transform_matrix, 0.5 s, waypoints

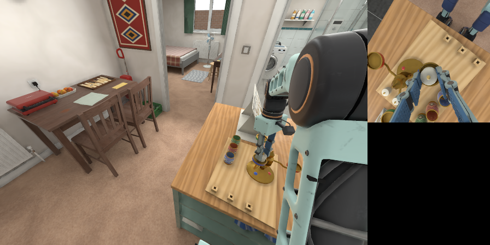R 470 13 1044, -12 -18 -98, -75 66 -3, 34. Base. Camera -2 171 1509, 71 33 -63, 42 -91 0
matrix: -0.647 -0.753 -0.115 0.470 -0.733 0.657 -0.175 0.013 0.208 -0.029 -0.978 1.044; gripper: 0.034
base: 0.000 0.000 0.000

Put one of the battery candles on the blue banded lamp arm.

matrix: -0.648 -0.753 -0.115 0.470 -0.733 0.657 -0.175 0.013 0.208 -0.029 -0.978 1.034; gripper: 0.000
